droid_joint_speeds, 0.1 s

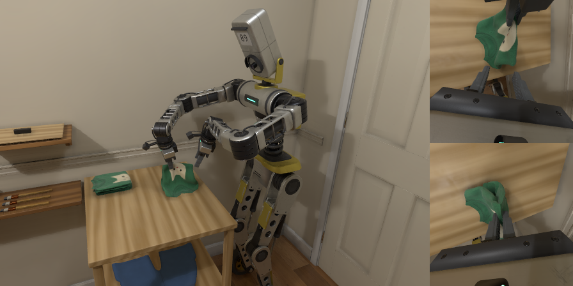R joints 77 15 -91 72 82 -101 59, 460 -98 906, -21 -25 -95, 0 -97 25, 8. L joints 77 24 -95 121 57 -69 82, 349 -39 940, 22 -36 -90, -37 -89 26, 49. Torso joints 458. Base. Camera 762 1076 1488, -38 -85 -36, -92 40 2

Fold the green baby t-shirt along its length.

[0.00, 0.00, 0.00, 0.00, 0.00, 0.00, 0.00, 0.93, 0.06, 0.25, -0.07, 0.01, 0.24, 0.29, -0.89, 0.54, 0.000, 0.000, 0.000, 0.00]
